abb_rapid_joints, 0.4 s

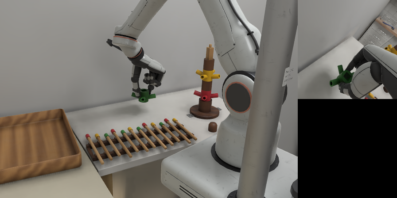R joints 2 31 103 -65 59 107, 650 -143 96, 10 2 -100, 3 -100 -2, 21, tips 21 36 176, 21 93 178, 9 64 89, -14 60 80, -31 59 72. Torso joints 539. Base. Camera -327 658 617, 70 -59 -40, -64 -77 2
MoveAbsJ [1.7,30.9,102.8,-64.8,59.0,106.7], vmax, fine, tool0;
g_MoveTo 20.9;
Set_thumb [21.4,36.4,176.3];
Set_index [21.1,93.4,178.1];
Set_middle [9.2,63.8,89.2];
Set_ring [-14.2,60.4,79.5];
Set_little [-31.0,59.2,72.5];
Set_torso [538.6];
Set_base [0.0,0.0,0.0];

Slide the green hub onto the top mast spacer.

MoveAbsJ [6.6,19.7,107.6,-63.5,59.3,93.9], vmax, fine, tool0;
g_MoveTo 5.5;
Set_thumb [23.3,56.4,170.8];
Set_index [24.4,72.3,171.9];
Set_middle [9.2,64.0,89.3];
Set_ring [-14.4,60.8,78.9];
Set_little [-30.3,58.7,73.1];
Set_base [-0.1,0.0,0.0];
